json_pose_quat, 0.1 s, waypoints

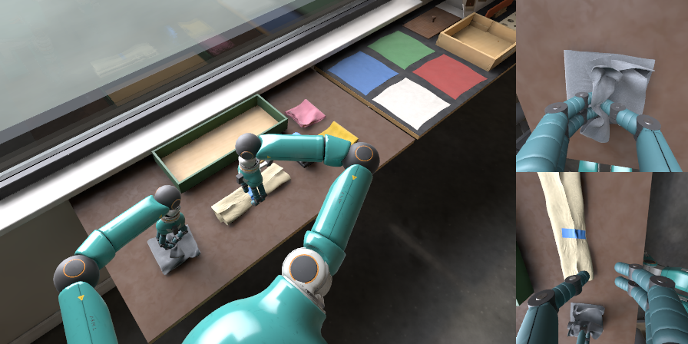R 433 -328 161, 0 1 -100, -100 0 0, 36, tips 0 -27 146, 12 26 147, -12 26 147. L 507 -53 52, 0 17 -99, -11 -98 -17, 0, tips 0 6 143, 12 -8 145, -12 -9 146. Base. Camera -88 33 1119, 48 -36 -80, -62 -78 -2
{"right": {"position": [0.433, -0.328, 0.161], "rotation": [0.002, -0.709, 0.705, 0.002], "gripper": 0.036, "thumb": [0.000, -0.027, 0.146], "index": [0.012, 0.026, 0.147], "middle": [-0.012, 0.026, 0.147]}, "left": {"position": [0.507, -0.053, 0.052], "rotation": [0.083, -0.995, 0.055, 0.003], "gripper": 0.000, "thumb": [0.000, 0.006, 0.143], "index": [0.012, -0.008, 0.145], "middle": [-0.012, -0.009, 0.146]}, "base": [0.000, 0.000, 0.000]}

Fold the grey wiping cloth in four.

{"right": {"position": [0.433, -0.327, 0.161]}, "left": {"position": [0.507, -0.056, 0.050], "rotation": [0.093, -0.994, 0.055, 0.001], "thumb": [0.000, -0.003, 0.139], "index": [0.012, 0.000, 0.142], "middle": [-0.012, -0.001, 0.142]}}
